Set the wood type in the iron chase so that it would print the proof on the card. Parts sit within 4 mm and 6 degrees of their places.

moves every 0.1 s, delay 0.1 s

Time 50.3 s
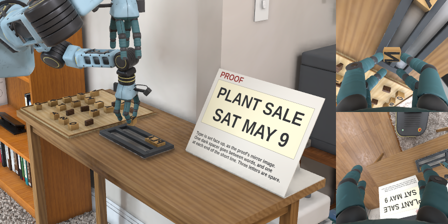C520 R473577587500600500470500595112t519434631i519566631m481566631r481434631e442546521 L466665694498599514456512411030t518523631i519476631m481481630r481517630e398613725

L533508466502538496500
L521506478501525497500
hold
hold
Lr500499500
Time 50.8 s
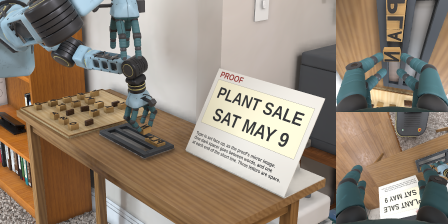C520 R473577587500600500470500595112t519434631i519566631m481566631r481434631e442546521 L477667683508598516424516437030t518523631i519476631m481481630r481518630e409610718

hold
L499500500
hold
L499501500
L500505499500500499500
L501510497
L501513497501500499500r500501500
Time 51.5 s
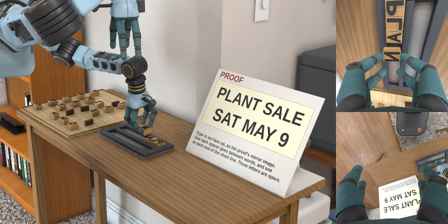C520 R473577587500600500470500595112t519434631i519566631m481566631r481434631e442546521 L477668683508599515423516438030t518523631i519476631m481481630r481517630e409610718

L501512498
L498509498m500499500
L496506497499500500500
L498506499494500506500
L501506502490500511500m500501500r500499500
